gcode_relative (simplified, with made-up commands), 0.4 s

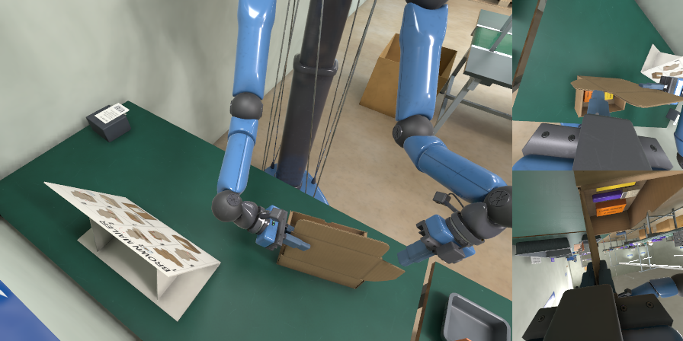R 612 8 183, 6 90 -42, -100 6 0, 10. L 639 228 249, 17 -46 -87, -17 -89 43, 0. Base. Camera 933 -99 841, -63 -6 -78, -16 99 5

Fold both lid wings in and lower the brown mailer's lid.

T1 G91 G1 X0.0 Y0.0 Z0.0 A0.0 B0.0 C0.0 S7.5
T2 G91 G1 X33.9 Y11.4 Z-42.5 A-5.9 B5.1 C-3.9 S0.0
